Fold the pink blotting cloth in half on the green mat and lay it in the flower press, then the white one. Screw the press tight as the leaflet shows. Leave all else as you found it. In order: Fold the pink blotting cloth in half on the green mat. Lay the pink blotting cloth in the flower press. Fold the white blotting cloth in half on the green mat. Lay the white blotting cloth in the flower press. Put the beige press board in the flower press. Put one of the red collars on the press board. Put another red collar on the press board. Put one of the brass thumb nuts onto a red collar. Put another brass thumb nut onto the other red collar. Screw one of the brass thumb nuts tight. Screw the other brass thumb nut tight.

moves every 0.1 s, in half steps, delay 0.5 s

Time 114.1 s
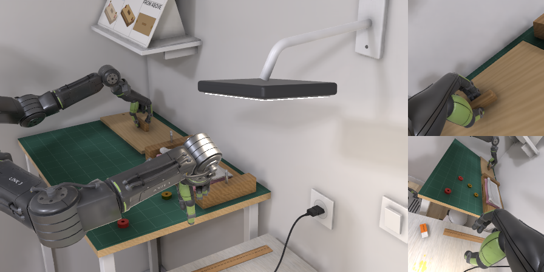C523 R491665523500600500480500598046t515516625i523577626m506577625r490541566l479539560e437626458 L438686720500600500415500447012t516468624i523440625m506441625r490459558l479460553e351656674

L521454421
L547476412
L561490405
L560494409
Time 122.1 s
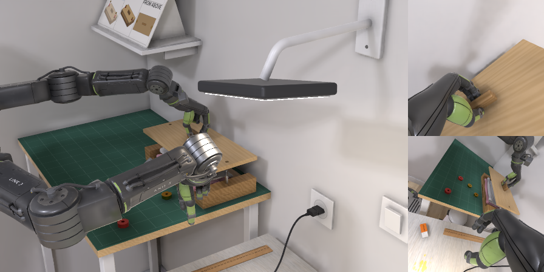C523 R491665522500600500480500598046t515516625i523577626m506577625r490541566l479539560e437626458 L492665633501600503415502447013t515469624i523441625m506441626r490457556l478458550e395625636

L496508502
hold
hold
hold
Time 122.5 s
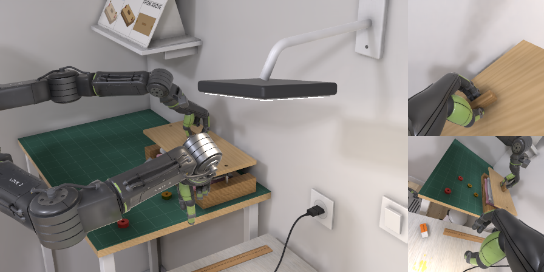C523 R491665522500600500480500598046t515516625i523577626m506577625r490541566l479539560e437626458 L492668634500600504415502448013t515469624i523441625m506441626r490457556l478458550e395626636

hold
L494506501
L494516501
L494524501
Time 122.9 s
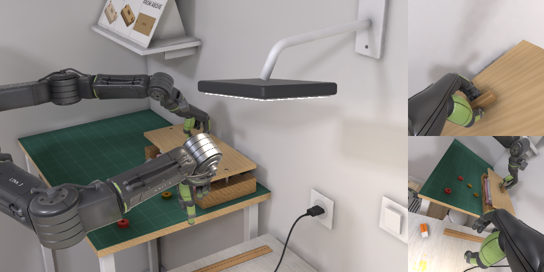C523 R491665522500600500480500598046t515516625i523577626m506577625r490541566l479539560e437626458 L492670634500600504415502448013t515469624i523441625m506441626r490457556l478458550e395627636

L496524499
L496524499
L496522499t501484495i499508497m500508497
L494510501t500494499i500503499m500503499
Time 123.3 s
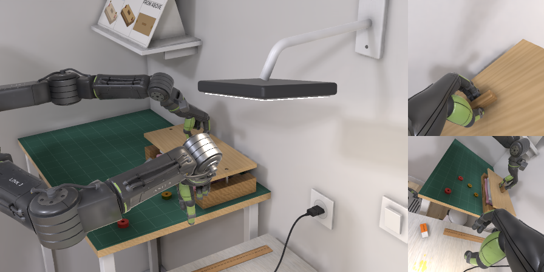C523 R491665522500600500480500598046t515516625i523577626m506577625r490541566l479539560e437626458 L492672634500600504415502448013t515469624i523441625m506441626r490457556l478458550e395628636

Lt500501500i500499500m500499500
Lt500503500i500497500m500497500
Lt500505500i500495500m500495500
Lt500511500i500487500m500486499r500502504l500502504
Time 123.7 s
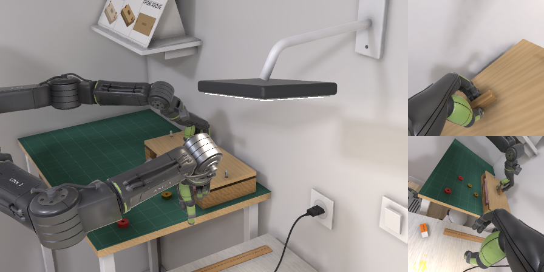C523 R491665522500600500480500598046t515516625i523577626m506577625r490541566l479539560e437626458 L492678634500600505415502448013t515469624i523441625m506441626r490457556l478458550e395631636

Lt500508500i500490500m500489499l500501503
Lt500504500m500493500r500502507l501502506
Lr500500504l501501503
Lr500500503l500500502
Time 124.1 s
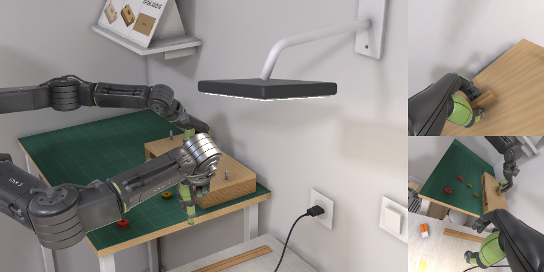C523 R491665522500600500480500598046t515516625i523577626m506577625r490541566l479539560e437626458 L492679634500600505415502448017t515471624i524439625m506439626r490457556l478458550e395632636

L497498500r500500502l500500502
Lr500500502
Lr500500502
Lr500500502l501500502
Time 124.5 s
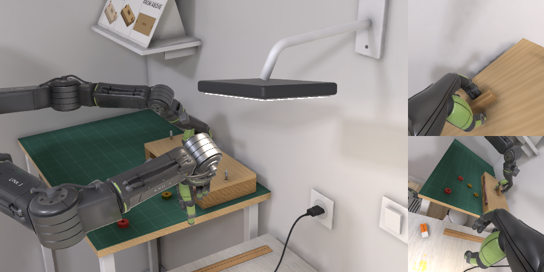C523 R491665522500600500480500598046t515516625i523577626m506577625r490541566l479539560e437626458 L492679634500600505415502448037t515479624i524428625m506427625r490459561l478460555e395632636

hold
R495498503 L494494501r500501501
R483504514500502500500 L496478502
R466510529 L494460501t500505500i500495500m501496499
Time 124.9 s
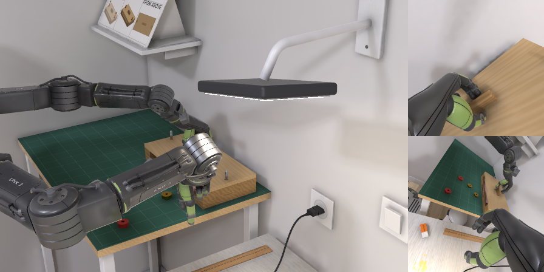C523 R491665522500600500480500598046t515516625i523577626m506577625r490541566l479539560e437626458 L492679634500600505415502448036t515479624i524428625m506427626r490459565l478461558e395632636

R446516546500506500500 L482448493498504499500
R430522559500508500500 L467450486498510499500m500496500
R421526567500508500500 L455468478500520500500e475484549
R418528570500508500500e495502496 L446492474499530502500e467496556
R418530570500508500500e502498501 L438508469499534502500e463510560
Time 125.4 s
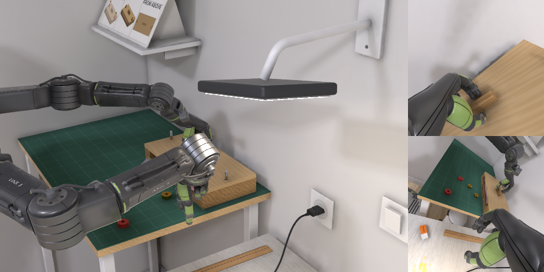C523 R488666525500600500481500598046t515516625i523577626m506577625r490541566l479539560e437626457 L492675634500600505415502448037t515479624i524427625m506427626r490460566l479461559e395630636

R420528571500508500500 L434512466497536500500e460514558
R418530570500510500500 L433518465496536502500
R420528568500510500500 L432516466497534503500
R421528567502508501500 L431514464499534502500
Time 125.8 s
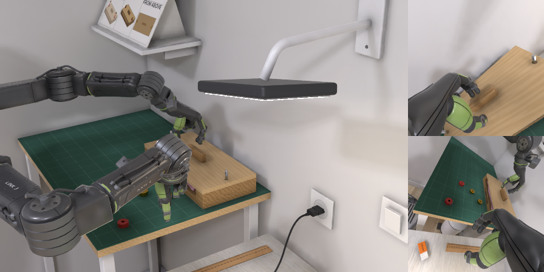C523 R473672539500600500486500599046t515516625i523577626m506577625r490541566l479539560e434628455 L483669629500600504408502460045t515483624i524423625m506423625r490460566l479461559e389627647

R429528560502508501500 L431516464497534500500
R447526545500506500500 L433516465497534500500
R467522527500504500500e515500523 L433516465497536503500e470510527
R485512511 L433514465499534502500e468510526
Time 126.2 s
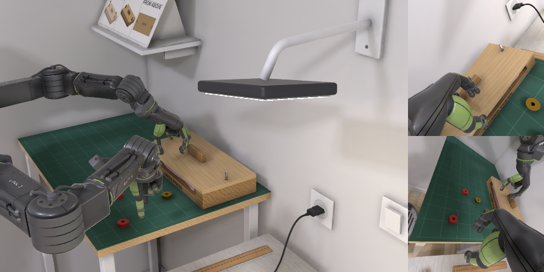C523 R458678552500600500492500600046t515516625i523577626m506577625r490541566l479539560e436628457 L471672622501600503402501482046t515484624i524423625m506423626r490460566l479461559e382629657

R493502505 L431514464499534502500e471510523
R497500500 L433516465499534502500e473512519
L436514467496534502500
L442516473496532502500
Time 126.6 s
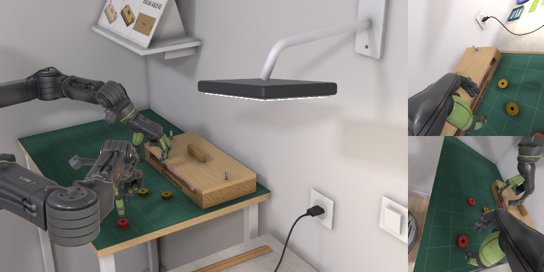C523 R444685564500600500497500600046t515516625i523577626m506577625r490541566l479539560e443629465 L456676614501600502401501511046t515484624i524423625m506423626r490460566l479461559e373634666

L454514477499528502500
L467522483499518502500
L481526489
R497498500 L488518495500500500500
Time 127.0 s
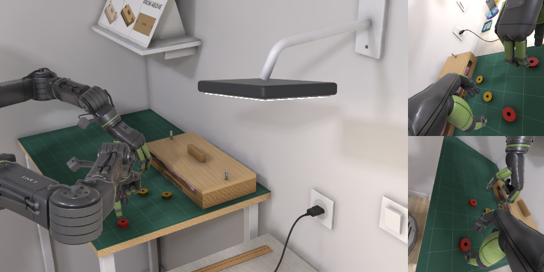C523 R444686564500600500497500600046t515516625i523577626m506577625r490541566l479539560e443629465 L443679607501600501405500532046t515484624i524423625m506423626r490460566l479461559e368635670

hold
hold
L499498502
hold
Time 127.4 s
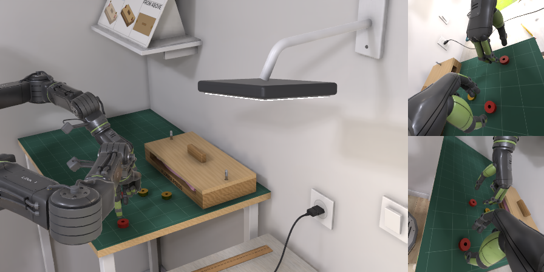C523 R444685564500600500497500600046t515516625i523577626m506577625r490541566l479539560e443629465 L435684602500600500412500548046t515484624i524423625m506423626r490460566l479461559e364640672

hold
R499498502
L500498500
hold
hold
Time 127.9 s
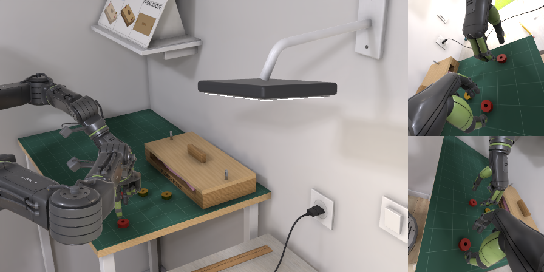C523 R444685564500600500497500600046t515516625i523577626m506577625r490541566l479539560e443629465 L434685602500600500412500547046t515484624i524423625m506423626r490460566l479461559e363640672

hold
R497510500 L498518499
R497524500 L497536497
R500532500 L497544497
R500534500 L498538499
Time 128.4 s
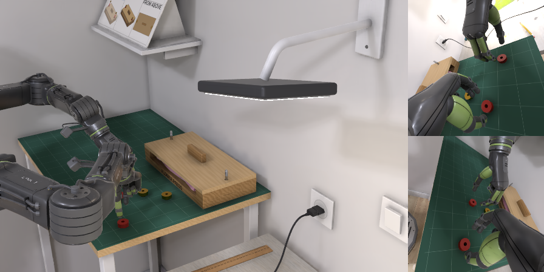C523 R444685565500600500497500600046t515516625i523577626m506577625r490541566l479539560e443629465 L435685602500600500412500548046t515484624i524423625m506423626r490460566l479461559e364640672

R500532500 L497522497
R498526499
R498512499 L497498500
hold
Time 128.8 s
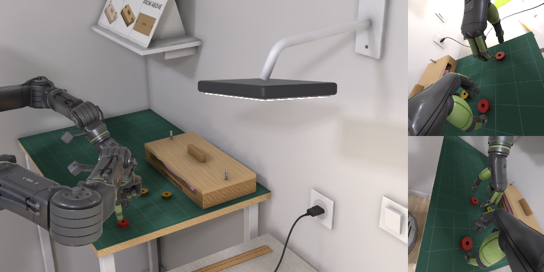C523 R444690565500600500497500600046t515516625i523577626m506577625r490541566l479539560e443631465 L435692601500600500412500548046t515484624i524423625m506423626r490460566l479461559e364644671

hold
Rt500505500i500495500m500495500 Lt500494500i500504500m500505500
hold
Rt500505500i500494500m500495500 Lt500494500i500504500m500505500
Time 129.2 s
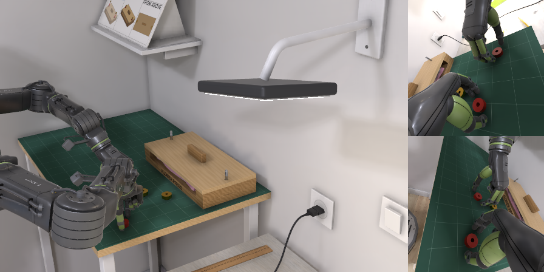C523 R445696564500600500497500600046t515516625i523577626m506577625r490541566l479539560e443633466 L435695601500600500412500548046t515484624i524423625m506423626r490460566l479461559e363646671

Rt500505500i500494500m500495500 Lt500495500i500504500m500505500
Rt500505500i500494500m500495500 Lt500496500i500504500m500505500
Rt500505500i500494500m500495500 Lt500496500i500504500m500505500
Rt500505500i500494500m500495500 Lt500496500i500504500m500505500
Rt500505500i500494500m500495500 Lt500495500i500504500m500505500
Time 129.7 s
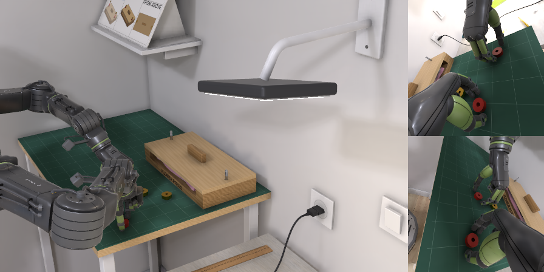C523 R445696564500600500497500600039t515519625i523574626m506574625r490541566l479539560e443633466 L435695601500600500412500548038t515480625i524426625m506426626r490460566l479461559e363646671

Rt500500499i500499500m500495500 Lt500500499i500504501m500501500
Rt500503499i500497499m500499499 Li500504500
Rt501509498i500496499m500498499r500500498l500500498 Li500505500
Rt501508499i500497499m500500499r500500497 Li500507499
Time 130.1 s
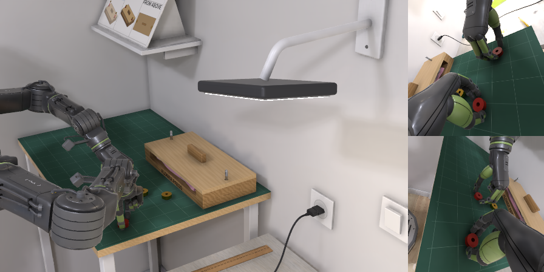C523 R445696564500600500497500600027t515525625i523566626m506567625r490541566l479539560e443633466 L435695601500600500412500548027t515474625i524431625m506433626r490460566l479461559e363646671

Rl501500497 Lt500497500i500502500m500502499
Rt500505499m500498499r500500497 Lt501495500m500503499r500500498l500500498
Ri499496499l501501498 Lm500503499r500500497
Rr500501498l500501498 Lt500495499i500501499m500503499l500500497
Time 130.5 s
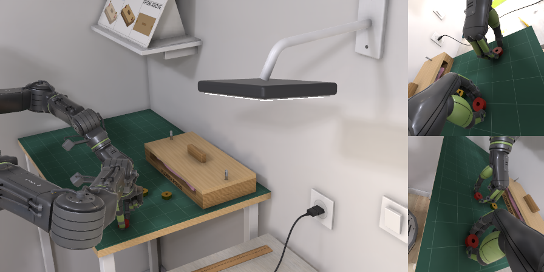C523 R445696564500600500497500600024t515525625i523564626m506564626r490541566l479539560e443633466 L435695601500600500412500548025t515474624i524435626m506434626r490460566l479461559e363646671

Lm500504499r500500497
Li499502499r500499498l500499498
Lr500499498
R497494500t501508498m500497499r500500499 L497494500t500494499i499502500m500504499
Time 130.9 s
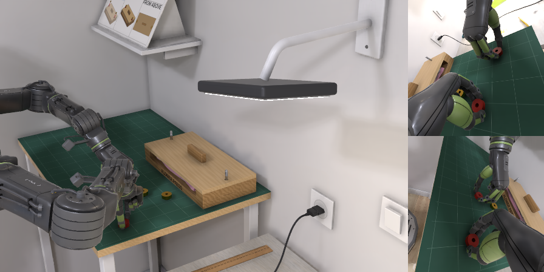C523 R445696564500600500497500600023t515527625i524564626m506566625r490540563l479539557e443633466 L435695601500600500412500547023t515474624i524438626m506434625r490460566l479461559e363646671

R499478502t502512497i499493498m500494498r500500498l500500499 L497478500t500489497i500504499m500506498r500499498l500500499
R500460503500502500500t502516496i499491498m500493498r500501497l500501498e500482500 L497460503500498500500t501486496i499506498m500508497r500499497l500499498e502474504
R514456509500510500500i499491497m499492497 L506450515500492500500t501486496e499468507
R530462517500520500500t502517495r500501497l500501498 L513452529500484500500m500509497r500499497l500499498e496472507
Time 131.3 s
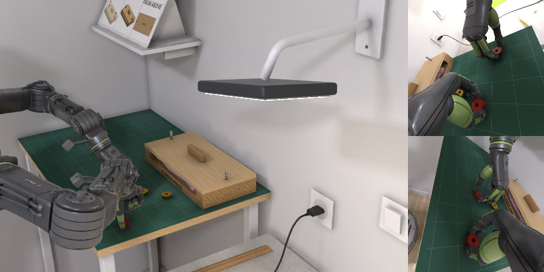C523 R445696564500600500497500600023t515527625i524564626m506565625r490541561l479540555e443633466 L435695601500600500412500548022t515473624i524438625m506435625r490459562l479460556e363646671

R540472523500528500500i498491497l500501498 L515466536500476500500t500486497l500499498e499478504
R546478526498532499500r500501498 L518478538500468500500
R549482525498536499500m500492497 L519484542500464500500t500485496r499499499l500500498
R551482527500536500500 L520484545500464500500
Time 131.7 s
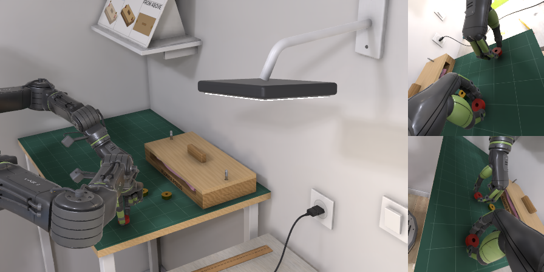C523 R445692564500600500498500600021t515527624i524563626m507565625r490541559l478541554e443631465 L435691601500600500412500547020t515472624i524439625m506435626r490458560l478459555e364643671

R552482528500536500500 L520486548501462498500t501484495
R552482528501536498500 L521486546501464498500i499506498m500510496r500500499
R552482528500536497500 L521486546500464500500
R552482528498536499500e519488537 L521486546500464500500
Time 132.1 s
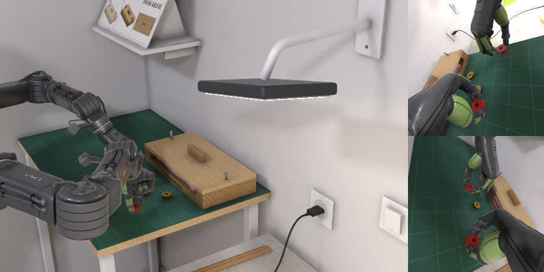C523 R455685569500600500519500598020t515528624i524563625m506565625r490543556l478542551e447629470 L439683609500600500404500528020t515472624i523439625m506435626r490457557l478458552e363638673

R552482528500536500500e519488542 L520486548500464500500
R554482526500536500500e517488543 L520486548501464498500
R552484528498536499500 L521488546501464498500
R551484527498536499500t501517495 L520490545502464501500
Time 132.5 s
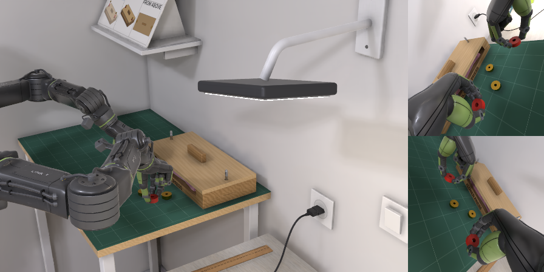C523 R465682574499600500542500591020t516528624i524563625m506564625r490543556l478542551e450628476 L443681618500600500400500505020t515471624i523439625m506435626r490457556l478458551e363637673

R552478528501536498500 L521482546500464500500
R551482527500536500500 L521486546500464500500e517486488
R551484527498536499500 L521486546501464498500e517482488
R552482528500536497500 L521486546503464500500e520490485
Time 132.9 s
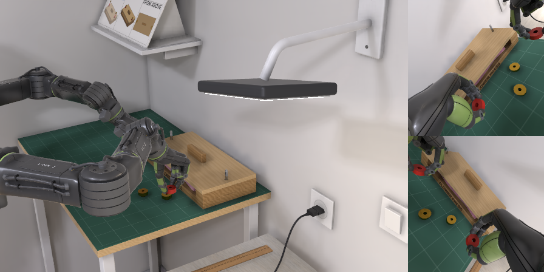C523 R479679581499600500567500574020t516528624i524563625m506564625r490543556l478542551e454626487 L449678629500600500403500475020t515472624i523439625m507435626r490457556l478458551e365636672

R551484527500536500500 L521488546502464501500e523496482
R552482528500536500500 L521486546500464500500e523492482
R552484528500536500500 L521486546501464498500e524490481
R548486524498536499500 L521488546500464500500e526488478
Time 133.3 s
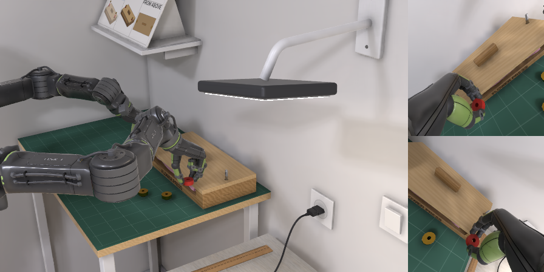C523 R490675587499600500584501554020t515528624i524563625m506565625r490543556l478542551e457623498 L454675639500600499414500450020t515472624i523439625m507435626r490457556l478458551e368633670

R542484522500536497500 L521486546500464500500e529488475
R534490518500532497500 L521486546502464501500
R527500515500520500500 L521486544503464500500
R519510511500508500500 L521486541501464498500
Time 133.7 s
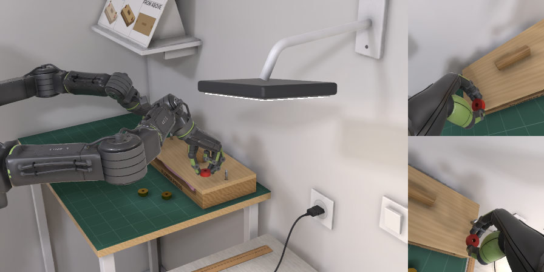C523 R501672592499600500595501532020t515528624i524563625m506565625r490543556l478542551e458622508 L459673648500600500428500431020t515472624i523439625m507435626r490457556l478458551e372631667

R511508506 L516488537501466498500t500484495i500505499m499511496
R502502501t500517495i499490497 L513492531501468498500
L511500525500478500500
L507506519500490500500
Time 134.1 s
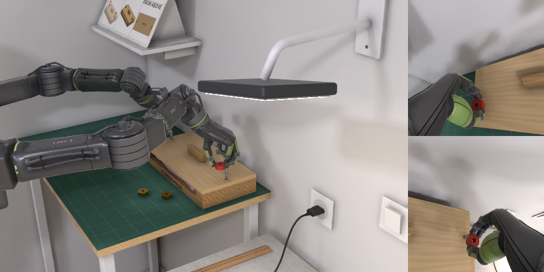C523 R510670597500600500600500507020t515528624i524563625m506565625r490543556l478542551e458621522 L464671659499600499449499414020t515472624i523439625m507435626r490457556l478458551e378629662

L503506513
hold
L497498500
hold
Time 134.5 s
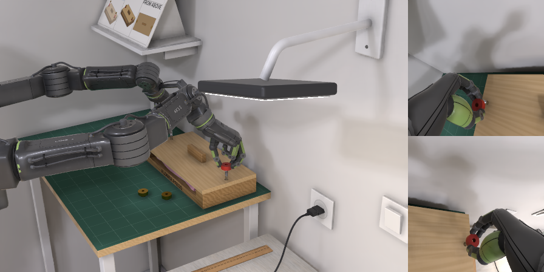C523 R514672599500600500600500503020t515528624i524563625m506565625r490543556l478542551e457622526 L468669668500600500475500403019t515471624i524439625m506435626r490457556l478458551e386627653

hold
hold
hold
R497496497 L494496498
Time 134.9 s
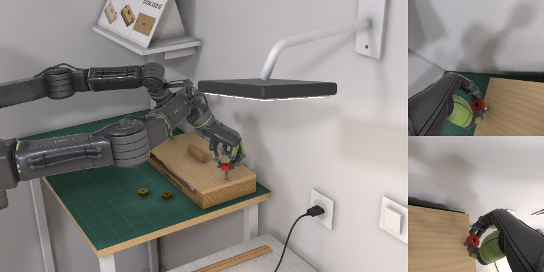C523 R514672598500600500600500503020t514528624i524562625m506565625r490543556l478542551e457622526 L470670670500600499477499403019t515471624i524439625m506435626r490457556l478458551e386628652

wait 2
L497498500
Rt503517495
R497500500 L498500499
R498506499 L501504496
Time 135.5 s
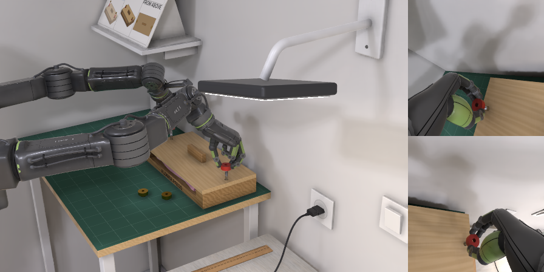C523 R514672598500600500600500503020t514528624i524562625m506565625r490543556l478542551e457622525 L470670670500600500477500403019t515471624i524439625m506435626r490457556l478458551e386628652

R498510499 L501508496
R498510499 L500508497
R497506500 L497508500
L497510500
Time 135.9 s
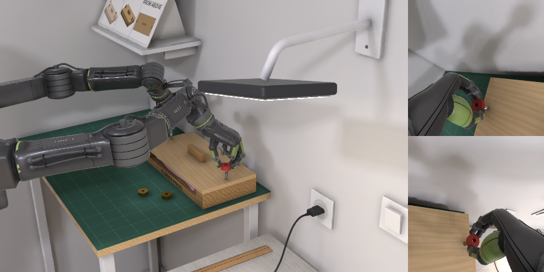C523 R514672598500600500600500503020t515528624i524562625m506565625r490543556l478542551e457622525 L469670670500600500477500403019t515471624i524439625m506435626r490457556l478458551e386628652

L496508502
hold
L496498499
Lm500512495
